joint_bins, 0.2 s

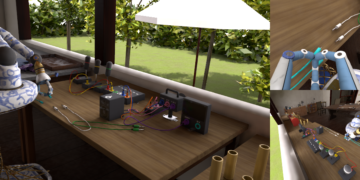R joints -91 66 -63 141 57 35 129, 303 16 797, 3 -54 -84, -84 -47 27, 4, tips 0 -11 132, 7 4 129, -9 6 132. Torso joints 515. Base. Camera -422 -1510 1376, 67 68 -31, 72 -69 5

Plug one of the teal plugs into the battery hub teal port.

126 126 124 129 124 130 128 0 128 129 127 126 127 127 130 127 127 128 128 128 128
